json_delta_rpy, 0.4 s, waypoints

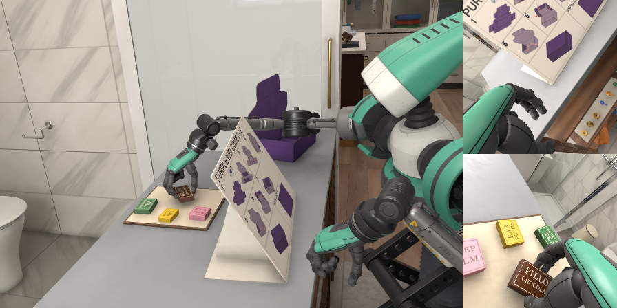R 679 -293 42, 0 1 -100, 98 18 0, 41, tips 15 17 124, 23 73 125, 6 73 125, -10 40 59, -21 40 53. L 395 267 100, -1 1 -100, -70 71 2, 40, tips 15 -19 125, 24 -74 125, 7 -74 125, -10 -40 66, -21 -39 59. Base. Camera 653 927 645, -10 -92 -38, -99 14 -8

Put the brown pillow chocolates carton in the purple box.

{"right": {"position": {"x": -33.6, "y": -65.0, "z": 31.3}, "rotation": {"roll": -0.1, "pitch": 0.0, "yaw": 13.7}, "grip": 0.27, "thumb": {"thumb_x": 0.7, "thumb_y": 11.9, "thumb_z": -1.8}, "index": {"index_x": -0.6, "index_y": -6.4, "index_z": -1.0}, "middle": {"middle_x": -0.2, "middle_y": -6.5, "middle_z": -1.8}, "ring": {"ring_x": -0.1, "ring_y": 1.1, "ring_z": -1.9}, "little": {"little_x": 0.0, "little_y": 1.1, "little_z": -2.3}}, "left": {"position": {"x": -0.4, "y": 0.1, "z": 0.2}, "grip": 0.41, "thumb": {"thumb_x": 0.1, "thumb_y": 0.0, "thumb_z": 0.0}, "index": {"index_x": 0.0, "index_y": -0.1, "index_z": 0.0}, "ring": {"ring_x": 0.0, "ring_y": 0.0, "ring_z": 0.2}, "little": {"little_x": 0.7, "little_y": -0.1, "little_z": -0.6}}, "base": {"forward": 0.0, "left": 0.1, "turn_left": 0.0}}
